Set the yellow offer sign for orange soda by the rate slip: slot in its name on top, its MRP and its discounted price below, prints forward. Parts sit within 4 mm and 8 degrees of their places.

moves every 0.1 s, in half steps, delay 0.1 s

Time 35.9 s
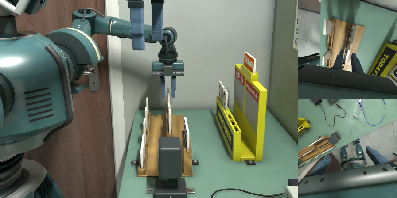C518 R499531423500600501470501405110e449489369 L516602565500600500600500495024e443533578

hold
hold
hold
hold
hold
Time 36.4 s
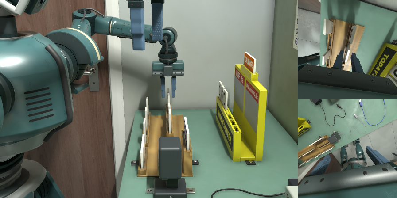C518 R499531423500600501470501405110e449489369 L516601565500600500600500495024e443533578

L500500500500500500476
hold
hold
hold
hold
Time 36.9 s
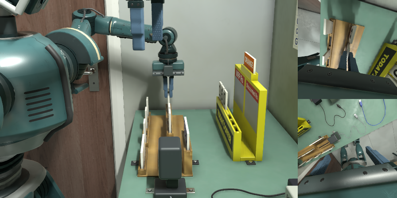C518 R499531423500600501470501405110e449489369 L516601565500600500600500495005e443533578

hold
L500492500
L498470499
L501444498
L502426494
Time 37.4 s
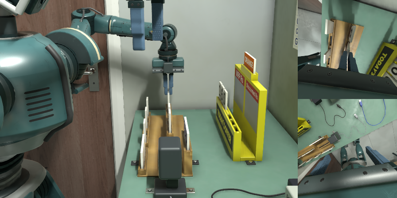C518 R499531423500600501470501405110e449489369 L516595565500600500600500495005e442533578

L511420483
L525428462e535516504
L539448442500500500500
L553474426501500498500
L558494417499500497500
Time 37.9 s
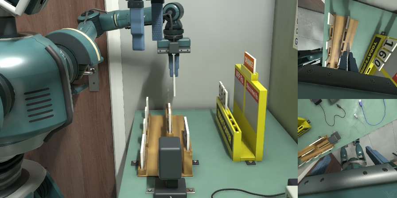C518 R499531423500600501470501405110e449489369 L523579554500600501600500495005e453537578

L560504413499500497500
L560508413
L562508414501500498500
L562508419e608570450
L568506425499500497500e595540446
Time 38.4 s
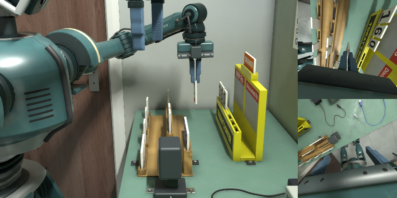C518 R499531423500600501470501405110e449489369 L539581531502600501600498496005e482557570

L575506441500502496500e580518446
L582506464e568508448
L576510485e552498457
L559518496e528492476
L539522499e512490490
